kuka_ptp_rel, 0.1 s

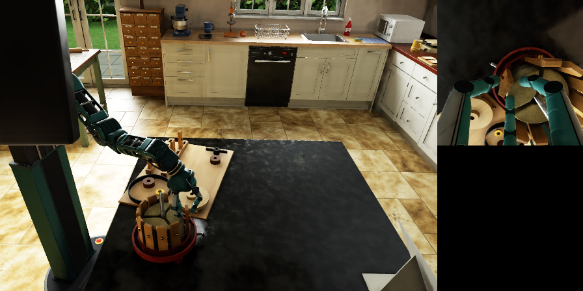R joints 23 51 51 23 -66 131, 674 -224 164, 9 -15 -99, -94 -34 -3, 39, tips 0 -30 153, 24 14 152, -24 14 152. Torso joints 842. Base. Camera 977 -1010 952, -19 83 -53, 97 24 2

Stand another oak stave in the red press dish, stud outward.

PTP_REL {A1 0.01, A2 0.03, A3 0.10, A4 -0.01, A5 -0.12, A6 0.04}
GRIP(40.4)
SET_index({index_x 0.9, index_y 0.1, index_z -0.2})
